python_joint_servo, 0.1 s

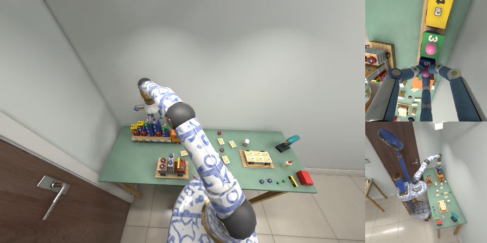R joints -37 54 1 51 -1 80 57, 529 360 209, -7 -6 -100, 94 -33 -5, 12, tips 0 -14 145, 12 6 145, -12 7 145. Torso joints 578. Base. Camera 18 156 800, 66 4 -75, 6 -100 0
arm.servo_j([-0.650, 0.940, 0.012, 0.893, -0.013, 1.402, 0.999])
arm.gripper.move(0.012)
arm.move_thumb(0.000, -0.014, 0.145)
arm.move_index(0.012, 0.006, 0.145)
arm.move_middle(-0.012, 0.007, 0.145)
torso.move(0.578)
base.move(0.000, 0.000, 0.000)

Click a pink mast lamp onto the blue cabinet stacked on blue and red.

arm.servo_j([-0.651, 0.943, 0.012, 0.891, -0.014, 1.404, 1.001])
arm.gripper.move(0.000)
arm.move_thumb(0.000, -0.001, 0.139)
arm.move_index(-0.005, -0.004, 0.134)
arm.move_middle(0.005, -0.002, 0.135)
